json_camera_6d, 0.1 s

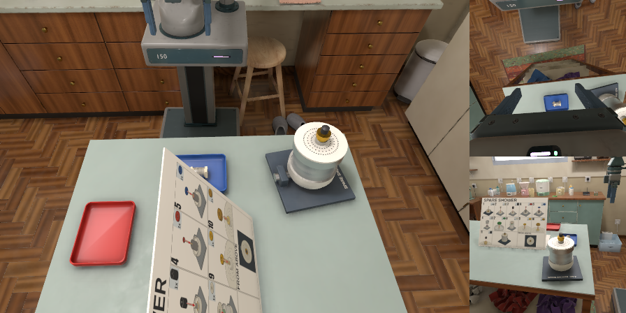R -120 -284 671, -1 61 80, 100 0 2, 110. Base. Camera 627, 1 -61 -80
{"arm": {"position": [-0.120, -0.284, 0.671], "rotation": [-0.010, -0.795, 0.606, 1.000, 0.000, 0.017], "gripper": 0.110}, "base": [0.000, 0.000, 0.000]}

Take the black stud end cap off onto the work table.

{"arm": {"position": [-0.120, -0.284, 0.671], "rotation": [-0.010, -0.795, 0.606, 1.000, 0.000, 0.017], "gripper": 0.110}, "base": [0.000, 0.000, 0.000]}
